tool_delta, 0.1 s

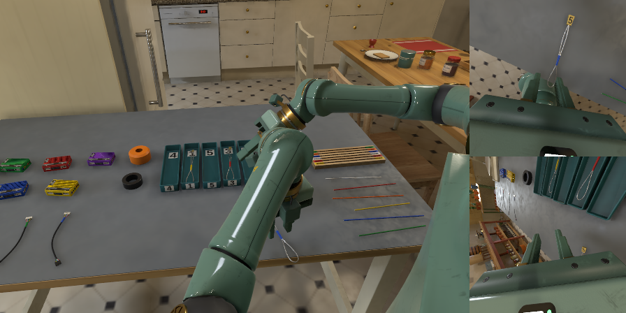R 23 421 590, -72 68 -11, 55 67 50, 30. L 84 489 427, 3 100 9, 93 -6 36, 30. Camera 556, -1 58 81, 100 2 0

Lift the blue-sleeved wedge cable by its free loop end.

R495497497508497498500 L494518509505500503500
